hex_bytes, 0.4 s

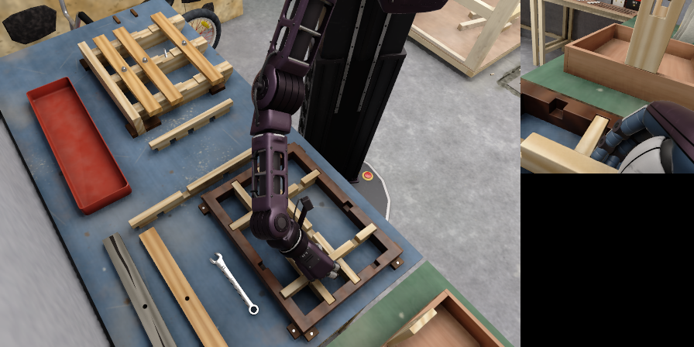R 158 830 309, 39 88 28, 59 -1 -80, 13, tips 13 25 105, 20 51 105, 6 51 105, -8 36 47, -18 35 43. Base. Camera 875, 0 84 55, 100 -1 0

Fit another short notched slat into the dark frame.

7C480586F8087F8803FFB800800800800800800800800800800800800800800800800800800
